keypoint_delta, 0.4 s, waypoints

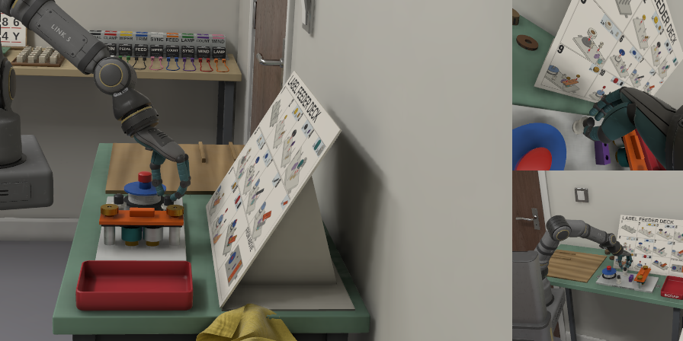R -127 476 1398, 0 100 0, 87 0 -49, 19, tips 13 22 104, 20 53 105, 5 54 105. Base. Camera 541, 1 29 96, 100 -5 0

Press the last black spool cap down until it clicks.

R500509500509499495491499505t500508500i500496500m500499500 B500500500
